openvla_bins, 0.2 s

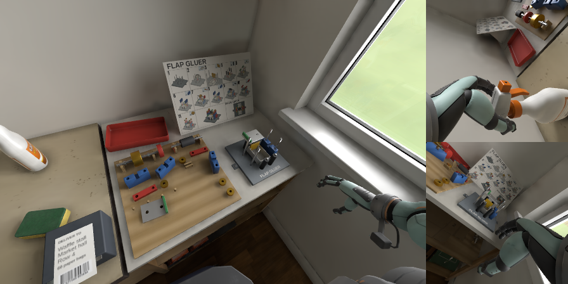R 348 166 482, -14 51 85, -26 -85 46, 64, tips 13 1 105, 18 78 105, 4 77 105. L -611 -89 400, -40 36 84, -65 54 -54, 64, tips 13 -1 104, 17 -78 106, 3 -77 105. Base. Head -22 36. Camera 1258, 9 -65 -76

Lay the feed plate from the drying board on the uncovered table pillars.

128 128 128 128 128 128 203 128 128 128 128 128 128 128 128 128 130 120 117 128 128 128 202 128 128 128 128 128 128 128 128 128 128 128 128 128 128
